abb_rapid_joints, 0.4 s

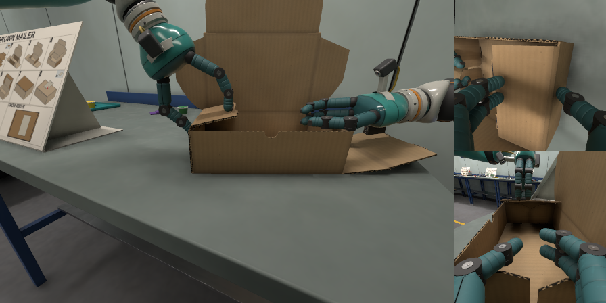R joints 56 47 -25 69 135 -76 0, 553 -131 78, -3 99 -15, 100 4 9, 20, tips 0 -18 145, 12 19 146, -12 19 146. L joints 84 55 -52 94 99 -73 -33, 528 63 88, 2 -53 -85, -4 84 -53, 64, tips 0 41 146, 12 -40 147, -12 -41 147. Torso joints 437. Base. Head 4 22. Camera 194 7 152, 92 6 -38, 6 -100 0
T_ROB_R: MoveAbsJ [56.4,47.5,-25.2,69.3,135.2,-75.8,0.2], vmax, fine, tool0;
T_ROB_R: g_MoveTo 20.0;
T_ROB_R: Set_thumb [0.0,-18.0,144.7];
T_ROB_R: Set_index [11.5,19.3,146.2];
T_ROB_R: Set_middle [-11.5,19.0,145.9];
T_ROB_L: MoveAbsJ [84.2,54.8,-51.5,94.4,99.5,-73.5,-33.1], vmax, fine, tool0;
T_ROB_L: g_MoveTo 64.4;
T_ROB_L: Set_thumb [0.0,41.0,145.9];
T_ROB_L: Set_index [11.5,-39.6,146.7];
T_ROB_L: Set_middle [-11.5,-41.3,147.3];
Set_torso [437.4];
Set_base [0.0,0.0,0.0];
Set_head [3.5,22.2];

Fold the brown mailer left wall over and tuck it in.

T_ROB_R: MoveAbsJ [55.7,46.4,-25.2,67.1,135.5,-76.8,-0.7], vmax, fine, tool0;
T_ROB_R: g_MoveTo 23.3;
T_ROB_R: Set_thumb [0.0,-20.0,145.3];
T_ROB_R: Set_index [11.5,19.1,146.3];
T_ROB_R: Set_middle [-11.5,19.8,146.6];
T_ROB_L: MoveAbsJ [87.1,53.2,-53.5,93.2,97.5,-76.3,-31.1], vmax, fine, tool0;
T_ROB_L: g_MoveTo 48.1;
T_ROB_L: Set_thumb [0.0,37.6,145.4];
T_ROB_L: Set_index [11.5,-37.3,146.8];
T_ROB_L: Set_middle [-11.5,-37.6,146.4];
Set_torso [436.2];
Set_base [-0.1,-0.1,0.0];
Set_head [3.5,22.0];
